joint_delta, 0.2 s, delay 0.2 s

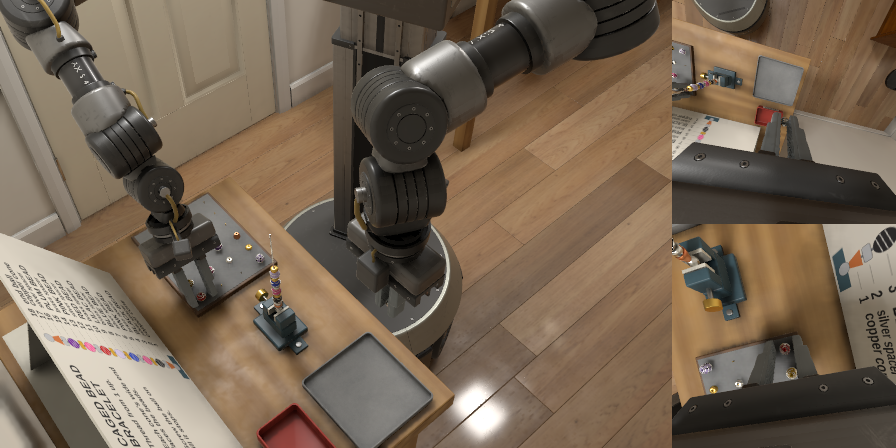R joints 77 17 -111 83 -40 -11 -91, 567 -51 31, 19 35 -91, 88 -47 1, 25. L joints 112 26 -122 79 -71 24 118, 610 281 277, 0 -1 -100, 40 92 -1, 11. Torso joints 830. Base. Camera 1091 430 1045, -57 -26 -78, -41 91 0

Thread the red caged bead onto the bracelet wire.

R497499500497502497502484 L500500500500500500500490 B500500500
